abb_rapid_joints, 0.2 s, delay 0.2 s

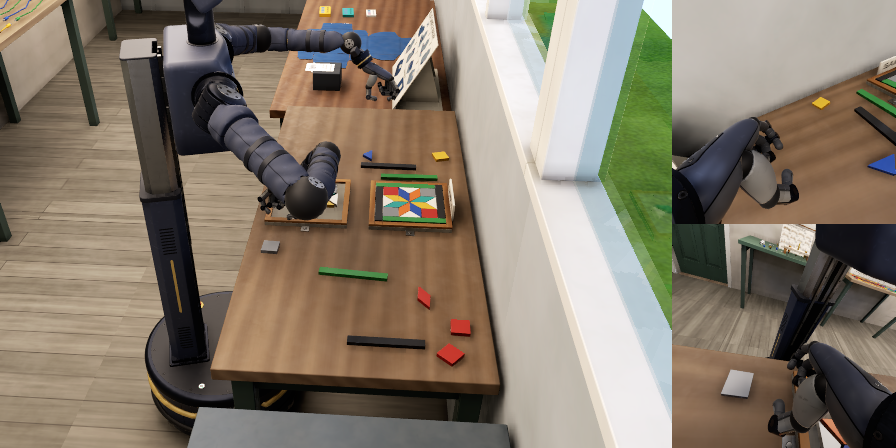R joints 59 59 -91 130 103 -86 -71, 195 -216 52, -21 -26 -94, -83 56 3, 31, tips 16 15 108, 16 79 108, 6 44 74, -10 40 66, -21 39 60. L joints 57 58 -59 83 89 -49 6, 621 301 113, -5 -33 -94, -97 26 -4, 19, tips 17 -23 106, 17 -70 108, 6 -44 74, -10 -40 66, -22 -39 59. Torso joints 732. Base. Camera 44 -1705 1095, 17 80 -58, 98 -20 0
T_ROB_R: MoveAbsJ [59.4,59.2,-91.1,130.3,102.6,-85.9,-71.3], vmax, fine, tool0;
T_ROB_R: g_MoveTo 30.9;
T_ROB_R: Set_thumb [15.8,15.4,107.6];
T_ROB_R: Set_index [15.7,78.9,108.3];
T_ROB_R: Set_middle [6.3,43.7,74.1];
T_ROB_R: Set_ring [-10.0,40.2,66.0];
T_ROB_R: Set_little [-21.4,39.1,59.6];
T_ROB_L: MoveAbsJ [56.9,57.8,-58.7,82.6,88.8,-49.3,5.6], vmax, fine, tool0;
T_ROB_L: g_MoveTo 19.0;
T_ROB_L: Set_thumb [16.6,-23.0,106.5];
T_ROB_L: Set_index [17.3,-70.1,108.0];
T_ROB_L: Set_middle [6.3,-43.8,74.0];
T_ROB_L: Set_ring [-9.9,-40.0,66.0];
T_ROB_L: Set_little [-21.6,-39.3,59.4];
Set_torso [732.4];
Set_base [0.0,0.0,0.0];

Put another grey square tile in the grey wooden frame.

T_ROB_R: MoveAbsJ [56.0,65.7,-95.7,133.7,93.6,-91.7,-84.6], vmax, fine, tool0;
T_ROB_R: g_MoveTo 31.6;
T_ROB_R: Set_thumb [15.9,15.3,107.6];
T_ROB_R: Set_index [15.2,79.1,108.6];
T_ROB_R: Set_middle [6.3,43.7,74.2];
T_ROB_R: Set_ring [-10.0,40.1,65.7];
T_ROB_R: Set_little [-20.7,39.1,59.0];
T_ROB_L: MoveAbsJ [56.9,57.7,-58.7,82.5,88.8,-49.3,5.5], vmax, fine, tool0;
T_ROB_L: g_MoveTo 19.6;
T_ROB_L: Set_thumb [16.5,-22.9,106.5];
T_ROB_L: Set_index [17.4,-70.1,107.9];
T_ROB_L: Set_middle [6.3,-43.8,73.5];
T_ROB_L: Set_ring [-10.0,-40.0,66.0];
T_ROB_L: Set_little [-21.3,-38.6,58.8];
